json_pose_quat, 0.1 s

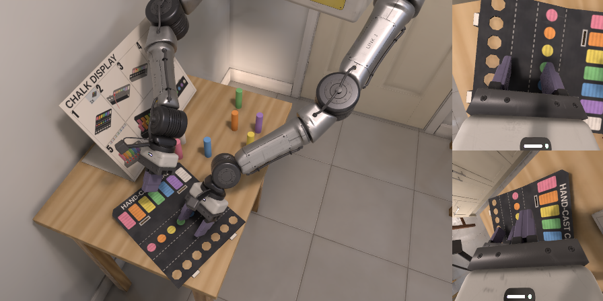R 760 -82 109, 70 11 -71, -17 -93 -32, 0. L 753 41 24, 70 -13 -70, -19 -98 -1, 55. Base. Camera 1025 329 867, -50 -33 -80, -55 83 0
{"right": {"position": [0.760, -0.082, 0.109], "rotation": [0.117, -0.913, 0.141, -0.365], "gripper": 0.000}, "left": {"position": [0.753, 0.041, 0.024], "rotation": [0.033, 0.918, -0.092, 0.385], "gripper": 0.055}, "base": [0.000, 0.000, 0.000]}

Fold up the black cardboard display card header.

{"right": {"position": [0.755, -0.098, 0.093], "rotation": [0.098, -0.917, 0.134, -0.362], "gripper": 0.040}, "left": {"position": [0.750, 0.042, 0.014], "rotation": [0.023, 0.919, -0.094, 0.383]}}
